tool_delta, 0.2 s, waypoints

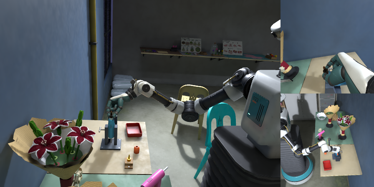R -114 508 873, -19 67 -72, -97 0 26, 4, tips 15 34 124, 16 61 125, 7 45 63, -10 42 57, -22 42 51. Base. Camera 697, 3 39 92, 100 -7 0

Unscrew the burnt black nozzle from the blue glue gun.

R501501500514487484496t502524490i504476490m500500500r499501499l500500500 B500500500
